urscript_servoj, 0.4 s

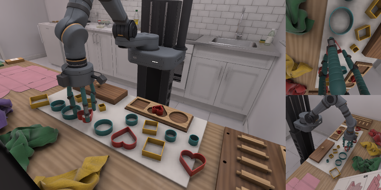R joints 21 -31 39 106 -10 40 33, 574 9 57, 1 0 -100, -55 -84 -1, 68. Torso joints 744. Camera 901 440 437, -76 -41 -50, -49 87 4
servoj([0.3691, -0.5444, 0.6814, 1.8449, -0.1810, 0.7062, 0.5718])
rq_move(120)
set_torso([0.744])

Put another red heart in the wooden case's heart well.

servoj([0.3021, -0.6385, 0.4914, 2.0387, -0.1787, 0.7017, 0.7240])
rq_move(129)
